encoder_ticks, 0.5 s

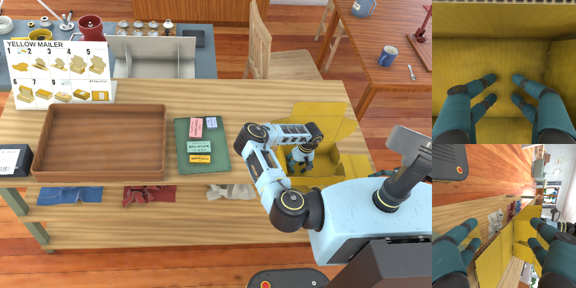R joints -9 74 -25 98 -41 62 69, 338 -252 35, 1 89 -46, 1 46 89, 80, tips 19 -48 131, 19 48 131, -19 48 131, -19 -48 131. L joints 84 19 -110 89 -95 69 161, 450 38 18, 0 0 -100, 2 100 0, 23, tips 18 20 131, 19 -19 131, -19 -19 131, -19 20 131. Torso joints 698. Base. Camera -372 525 1275, 60 -10 -79, -7 -99 7
1942,2894,1767,3167,1587,2757,2833,80,19,-48,131,19,48,131,-19,48,131,-19,-48,131,3008,2262,802,3059,962,2828,3878,23,18,20,131,19,-19,131,-19,-19,131,-19,20,131,698,0,0,2048

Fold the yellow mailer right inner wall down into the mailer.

1999,2878,1759,3153,1560,2780,2881,71,19,-42,131,19,39,131,-19,39,131,-19,-40,131,2999,2260,796,3052,956,2818,3874,27,18,22,132,19,-22,132,-19,-22,131,-19,22,131,697,0,0,2048
